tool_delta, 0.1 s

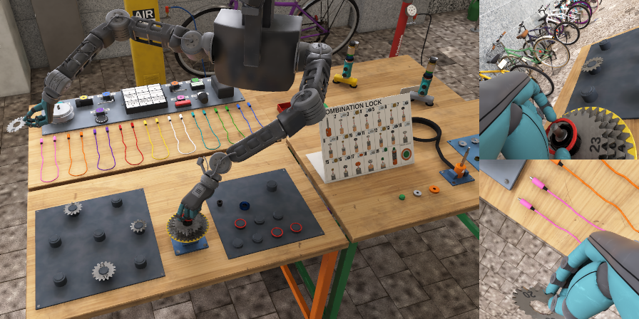R -829 1097 1497, -91 30 -30, 28 96 10, 0, tips 15 40 123, 24 52 124, 5 52 125, -10 43 56. L -157 1186 1065, -19 97 -14, 59 22 78, 23, tips 16 -20 107, 17 -72 108, 6 -45 62, -10 -43 56. Base. Camera 1303, 1 65 76, 100 -2 0

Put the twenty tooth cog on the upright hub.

R500500500t501517493i498493497m500494497r500499501 L500500501500500500485t500494498i501508497m500500500r500500500 B500500500
